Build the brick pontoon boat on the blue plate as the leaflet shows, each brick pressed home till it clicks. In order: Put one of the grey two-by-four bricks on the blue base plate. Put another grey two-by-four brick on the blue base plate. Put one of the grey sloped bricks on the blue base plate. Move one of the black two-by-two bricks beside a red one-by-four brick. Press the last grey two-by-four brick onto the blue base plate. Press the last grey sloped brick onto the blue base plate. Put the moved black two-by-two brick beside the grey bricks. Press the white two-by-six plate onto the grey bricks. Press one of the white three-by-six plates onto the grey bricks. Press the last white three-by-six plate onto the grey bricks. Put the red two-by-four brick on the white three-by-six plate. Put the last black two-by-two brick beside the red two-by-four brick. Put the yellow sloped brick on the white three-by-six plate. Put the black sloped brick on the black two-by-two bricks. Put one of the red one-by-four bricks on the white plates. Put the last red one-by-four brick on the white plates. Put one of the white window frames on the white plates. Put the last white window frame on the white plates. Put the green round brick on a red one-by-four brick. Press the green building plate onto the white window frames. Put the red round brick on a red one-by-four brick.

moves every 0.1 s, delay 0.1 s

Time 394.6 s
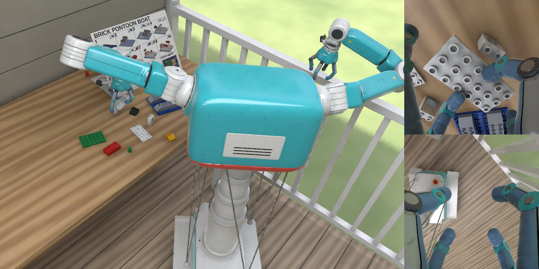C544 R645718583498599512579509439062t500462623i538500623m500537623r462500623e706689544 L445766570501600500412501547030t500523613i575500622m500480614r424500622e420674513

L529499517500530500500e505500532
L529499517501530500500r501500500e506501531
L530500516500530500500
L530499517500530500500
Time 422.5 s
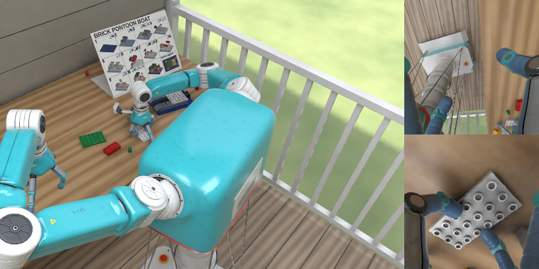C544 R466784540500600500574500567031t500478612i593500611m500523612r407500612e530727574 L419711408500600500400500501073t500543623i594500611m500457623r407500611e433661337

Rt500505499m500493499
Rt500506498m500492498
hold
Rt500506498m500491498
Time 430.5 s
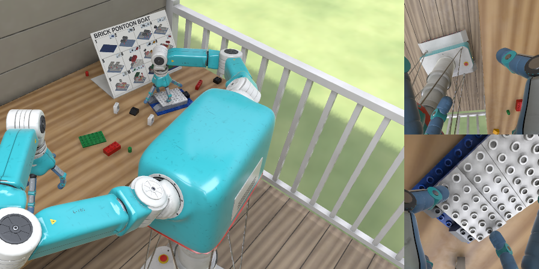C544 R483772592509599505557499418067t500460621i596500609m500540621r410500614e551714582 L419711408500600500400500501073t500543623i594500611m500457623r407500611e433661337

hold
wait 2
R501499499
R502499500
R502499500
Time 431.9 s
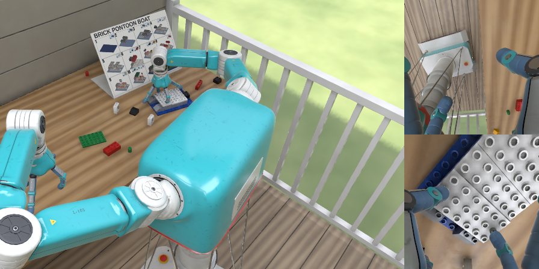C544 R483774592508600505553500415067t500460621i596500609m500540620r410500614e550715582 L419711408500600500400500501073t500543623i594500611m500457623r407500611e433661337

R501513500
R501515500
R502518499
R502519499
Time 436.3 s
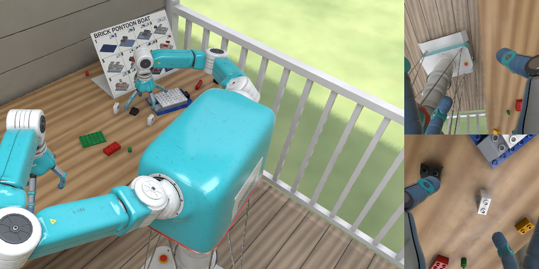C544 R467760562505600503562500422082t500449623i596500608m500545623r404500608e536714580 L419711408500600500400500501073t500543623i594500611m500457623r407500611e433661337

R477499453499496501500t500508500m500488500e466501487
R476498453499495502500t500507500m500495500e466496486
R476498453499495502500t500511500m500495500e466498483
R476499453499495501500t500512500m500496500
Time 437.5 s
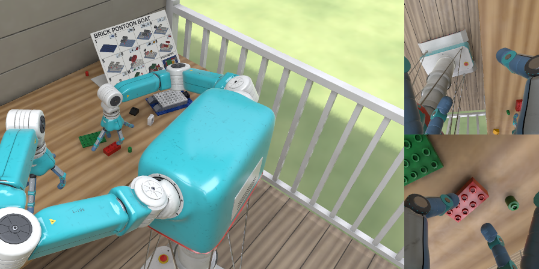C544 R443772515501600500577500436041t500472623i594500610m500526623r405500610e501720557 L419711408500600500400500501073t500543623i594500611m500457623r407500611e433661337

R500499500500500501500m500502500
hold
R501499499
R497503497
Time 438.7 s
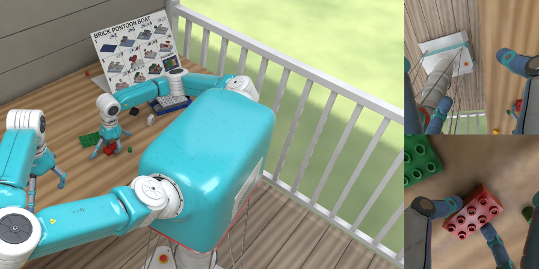C544 R440781513500600500577500436032t500478623i594500611m500524623r405500610e500725554 L419711408500600500400500501073t500543623i594500611m500457623r407500611e433661337

Rm500497500
Rt500504498i502500498m500494498r499500499
Rt500507496i500500499m500489495r501500501
Rt500509495i497500502m500485493r504500504
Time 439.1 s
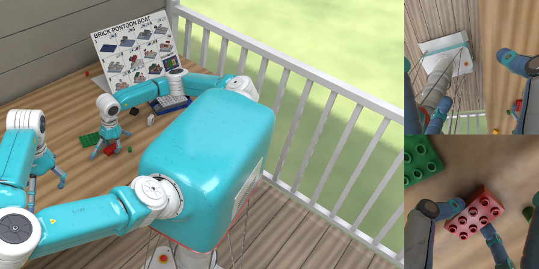C544 R440781513500600500577500436028t500481623i593500612m500522624r406500610e500725554 L419711408500600500400500501073t500543623i594500611m500457623r407500611e433661337

Ri495500504r506500505
R501497500t500512494m500481491r506500505
R501488500t500521488m500470482
R502477501500498500500t500527482i499500500m500462472r503500502
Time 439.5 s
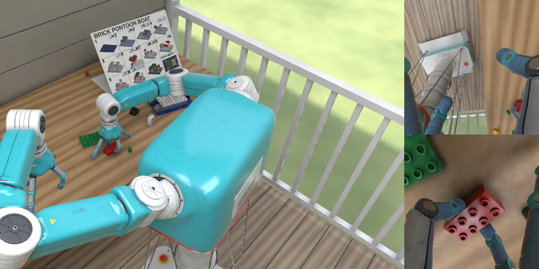C544 R440780513500600500577500436026t500482623i587500616m500521623r411500615e500724554 L419711408500600500400500501073t500543623i594500611m500457623r407500611e433661337

R507468509500494500500i499500501r503500502
R513465518500489500500i499500501
R521473530500486500500r503500502
R527484538500485499500r503500502
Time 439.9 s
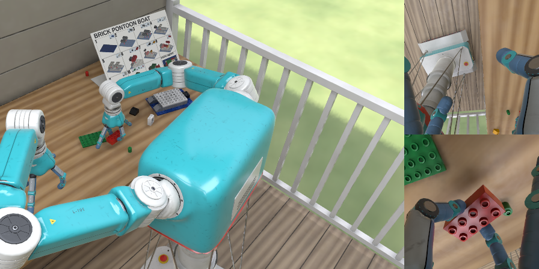C544 R444767519499600500584501445025t500483622i585500618m500521623r414500617e502718559 L419711408500600500400500501073t500543623i594500611m500457623r407500611e433661337

R530493543500484499500
R530497543500484500500
R530499543500485500500
R530498543500485499500
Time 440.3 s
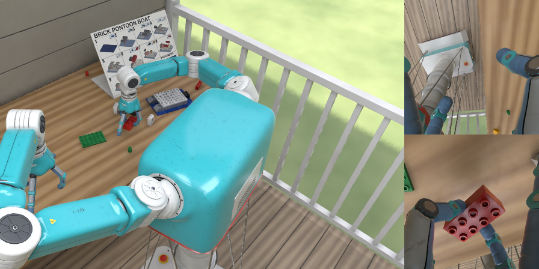C544 R457765537499600500594501466025t500483622i586500617m500521623r417500619e518714572 L419711408500600500400500501073t500543623i594500611m500457623r407500611e433661337

R530498543500484499500
R530499543500484500500
R530499544500484500500
R530499544501485499500
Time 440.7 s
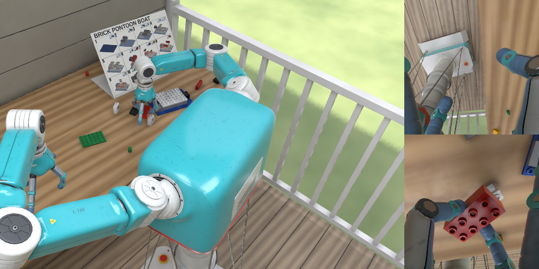C544 R470765556500600500599500489025t500483622i586500617m500521623r417500619e536709581 L419711408500600500400500501073t500543623i594500611m500457623r407500611e433661337

R530498543501485500500
R530498543500484500500
R530499544500484500500
R530499543500484499500
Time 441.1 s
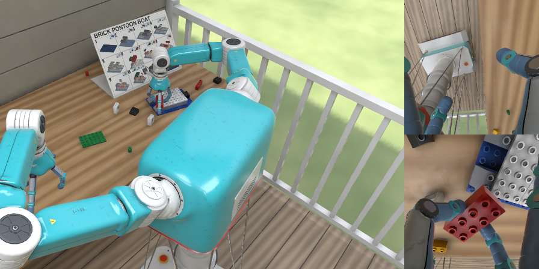C544 R484765578500600500599500516025t500483622i586500617m500521623r417500619e556702584 L419711408500600500400500501073t500543623i594500611m500457623r407500611e433661337

R530498543500484499500
R530499543500484500500
R529502540500484500500
R526506536501484500500
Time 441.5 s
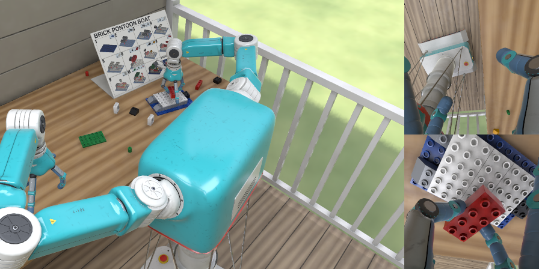C544 R495765594500600500593500536025t500483622i586500617m500521623r417500619e565698584 L419711408500600500400500501073t500543623i594500611m500457623r407500611e433661337

R517510524501486500500
R509513512500490500500
R503509504500494500500
hold
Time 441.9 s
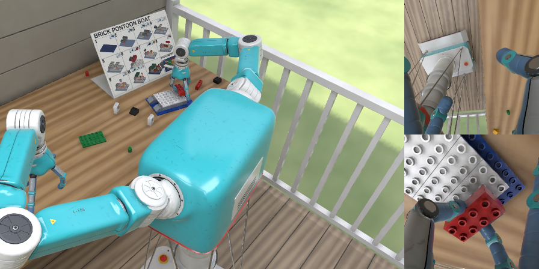C544 R501770603500600500586500552025t500483622i586500617m500521623r417500619e569697583 L419711408500600500400500501073t500543623i594500611m500457623r407500611e433661337

hold
hold
R501501500
R501504500500500499500
R500505500
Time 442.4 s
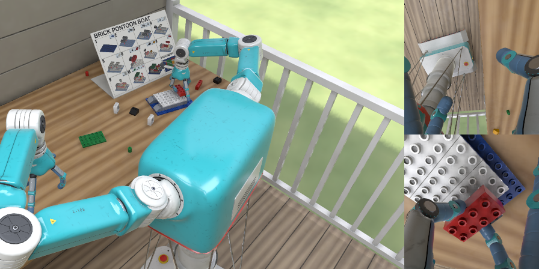C544 R501771603500600501585500553025t500483622i586500617m500521623r417500619e569698583 L419711408500600500400500501073t500543623i594500611m500457623r407500611e433661337

R500504500
hold
R501500499t500525484i499500501m500462471
hold
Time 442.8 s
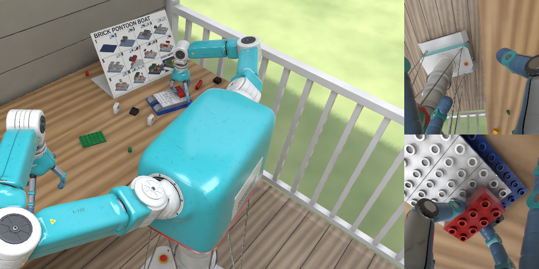C544 R501772603500600501585499553025t500483622i586500617m500521623r417500619e568699583 L419711408500600500400500501073t500543623i594500611m500457623r407500611e433661337

hold
R501503499
R501506499
R501508499
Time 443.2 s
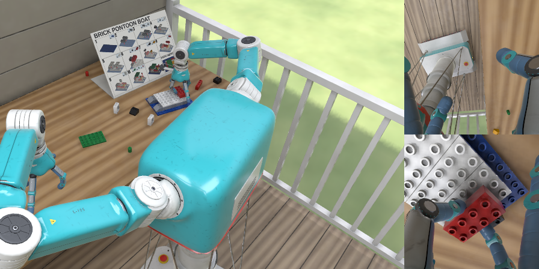C544 R501773603500600501585499553025t500483622i584500618m500521622r417500619e568699583 L419711408500600500400500501073t500543623i594500611m500457623r407500611e433661337

R501511499
R501514499
R501514500
R501513499t500526483m500463474
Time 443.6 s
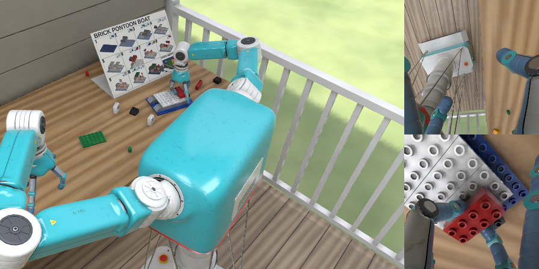C544 R501774603500600501585500553025t500483622i584500619m500521622r417500619e568700583 L419711408500600500400500501073t500543623i594500611m500457623r407500611e433661337

hold
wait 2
R502506500t500513493m500478490
R502500500t500499500i501500500m500499500
R501499500t500499500m500501500
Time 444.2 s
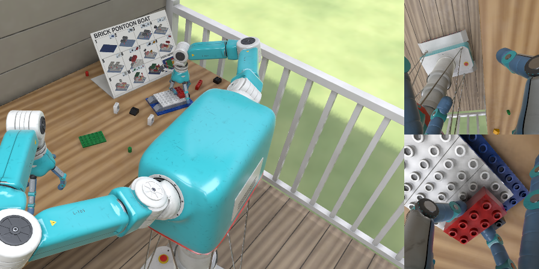C544 R501774603500600501585499553025t500483621i584500619m500522622r417500619e568700583 L419711408500600500400500501073t500543623i594500611m500457623r407500611e433661337

Rt500498500m500502500
Rt500498500m500502500
Ri499500501m500502500
hold
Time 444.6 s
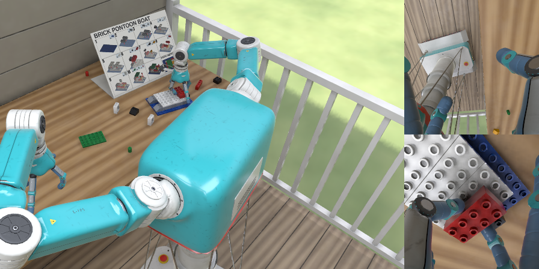C544 R501774603501600500585499553031t500480622i584500618m500524622r417500619e568700583 L419711408500600500400500501073t500543623i594500611m500457623r407500611e433661337

Ri499500501m500499500
R501496500t500495500i501500499m500502500r498500499
R501487500t500493501i506500496m500503501r493500495
R503476502500502500500t500493501i508500494m500504501r491500493
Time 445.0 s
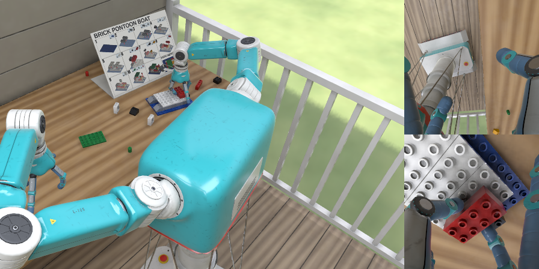C544 R501774603501600500585499553033t500478622i583500619m500525622r416500618e568700583 L419711408500600500400500501073t500543623i594500611m500457623r407500611e433661337

R512470510499509500500i507500495r493500494
R523469520498518500500i509500493m500502500
R533478529498522500500t500499500
R540489535498523499500
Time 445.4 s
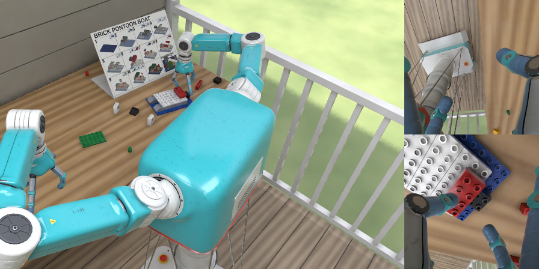C544 R506763608501600499591500541044t500472623i589500615m500529623r411500615e572693582 L419711408500600500400500501073t500543623i594500611m500457623r407500611e433661337

R542496537498524499500t500499500i503500497r496500497
R541498537498524500500i502500498
R541499536498523500500i502500498r496500497
R542499536498523500500i502500498r497500497
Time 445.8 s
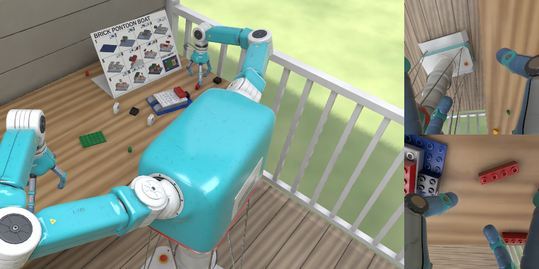C544 R526760626500600495600500501045t500471623i593500611m500529623r409500613e578690580 L419711408500600500400500501073t500543623i594500611m500457623r407500611e433661337

R542501536499524500500r497500497
R541503535499524500500r497500497
R537511532498523501500i502500498
R530520527498523501500r497500497
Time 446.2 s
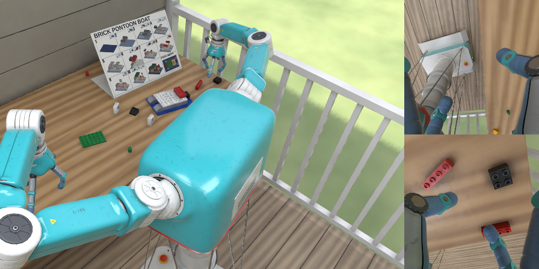C544 R541761639498600493595500470045t500471623i593500612m500529623r409500613e577693581 L419711408500600500400500501073t500543623i594500611m500457623r407500611e433661337

R519525516499522500500i502500498
R508523505500518500500i504500496
R503513501500511500500
R501504500
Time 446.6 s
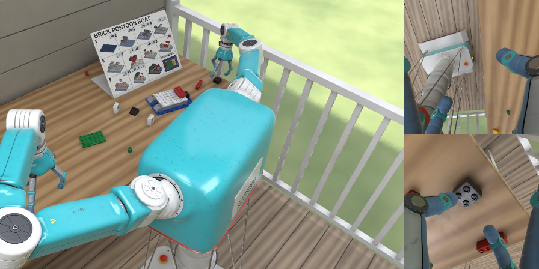C544 R550771647494599491580500441045t500471623i592500613m500529623r409500613e570703582 L419711408500600500400500501073t500543623i594500611m500457623r407500611e433661337

hold
hold
R496504499
R492510499501499500500
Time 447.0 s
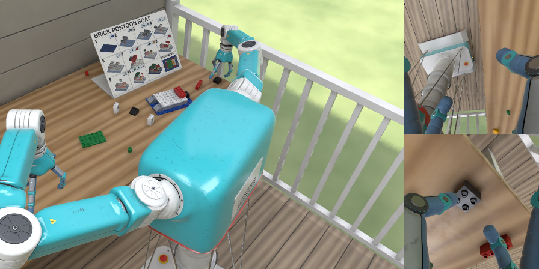C544 R550772647494599491579500439045t500471623i592500612m500529623r409500613e570703582 L419711408500600500400500501073t500543623i594500611m500457623r407500611e433661337

R492515499
R496516499500499500500t500503500m500496500r495500495
R499513499t500504500m500495500
R500509500t500504500m500495500
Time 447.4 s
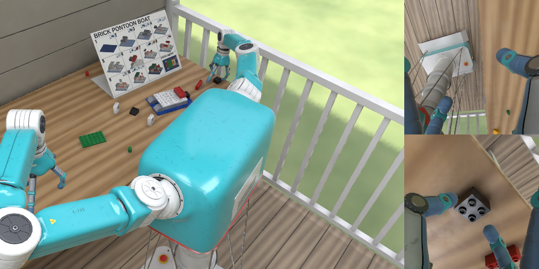C544 R547778646494599492580500440044t500471623i592500612m500529623r409500613e567707583 L419711408500600500400500501073t500543623i594500611m500457623r407500611e433661337

R501505500t500504500m500495500
Rt500504500m500495500
Rt500504500m500495500
Rt500504500m500495500
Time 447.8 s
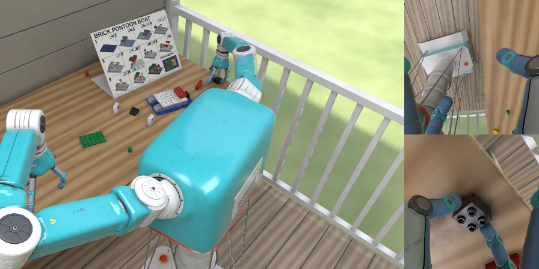C544 R547781647494599492580500440033t500476623i592500612m500523623r408500612e566709582 L419711408500600500400500501073t500543623i594500611m500457623r407500611e433661337

Rt500504500m500495500
Rt500502499m500495498
Rt500505497i502500498m500490495r498500498
Rt500509496i499500501m500486493r501500501
R500498500t500512495i497500502m500484492r503500502
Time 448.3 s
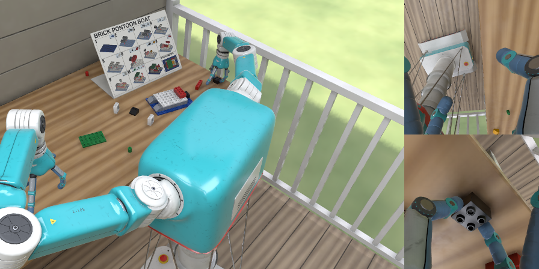C544 R547781646494599492580500440028t500478623i592500612m500519623r408500612e566709582 L419711408500600500400500501073t500543623i594500611m500457623r407500611e433661337

R500489499t500520489m500474484
R500478499t500526483i497500502m500465474r503500502
R498467497500503500500t500526483i494500504m500465473r506500504
R493460493500505500500t500526484m500464473
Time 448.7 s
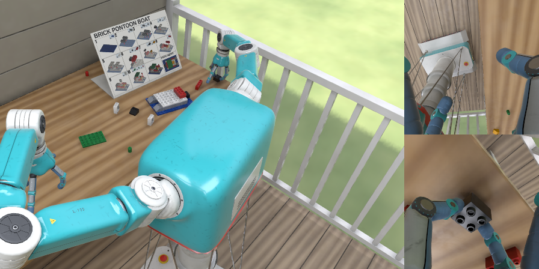C544 R547777646494599492580500440025t500480622i588500615m500519622r412500615e568706583 L419711408500600500400500501073t500543623i594500611m500457623r407500611e433661337

R484463484500507500500i494500504r506500504
R475471474500507501500i495500503r505500503
R470483468500507501500
R467492466500508500500
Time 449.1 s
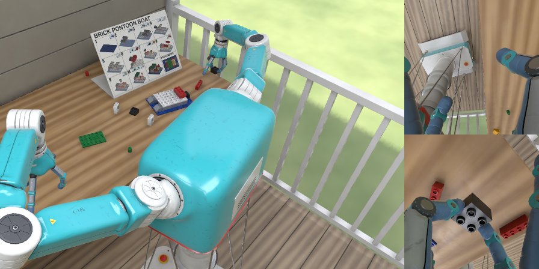C544 R538761638493599493573501432025t500481622i581500619m500519622r419500619e579691580 L419711408500600500400500501073t500543623i594500611m500457623r407500611e433661337

R465498465500508500500
R465499464500508500500
R466499464500507500500
R466500465500507501500
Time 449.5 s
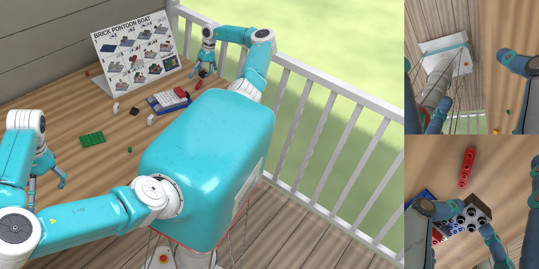C544 R525761624493600494566500425025t500481622i580500620m500519622r420500620e580688580 L419711408500600500400500501073t500543623i594500611m500457623r407500611e433661337

R467502467500508501500
R472506471500508500500
R482510481500506500500
R491513491500505501500
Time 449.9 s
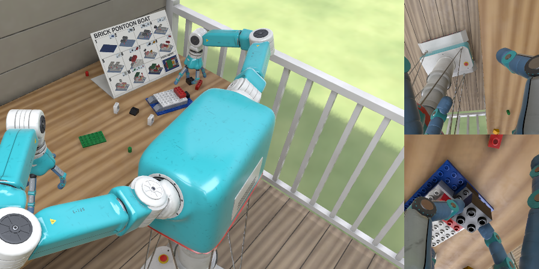C544 R510763609492600495556501417025t500481622i580500620m500519622r420500620e577690581 L419711408500600500400500501073t500543623i594500611m500457623r407500611e433661337

R498508497
R500502499
hold
hold
R500502500498500500500
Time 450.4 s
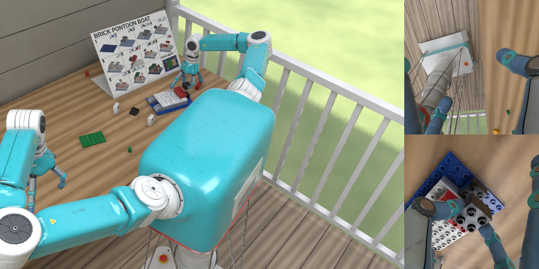C544 R509766608491600496553501415025t500481622i580500620m500519622r420500620e577691581 L419711408500600500400500501073t500543623i594500611m500457623r407500611e433661337

R500506500497500500500
R500509500
R500510500
R500512500
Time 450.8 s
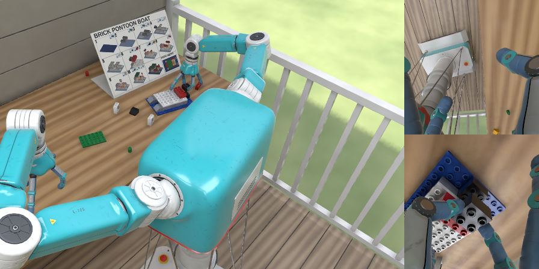C544 R509769608491599493553499415025t500481622i580500620m500519622r420500620e576694581 L419711408500600500400500501073t500543623i594500611m500457623r407500611e433661337

R500512499e496504502
R500509499
R500504500
hold
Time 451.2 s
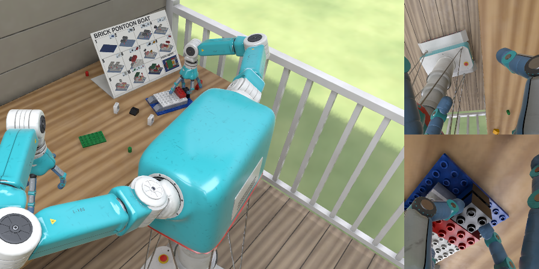C544 R508774608491599493553499416025t500481622i580500620m500519622r420500620e574695582 L419711408500600500400500501073t500543623i594500611m500457623r407500611e433661337

hold
R501503499
R501506499
R501509499
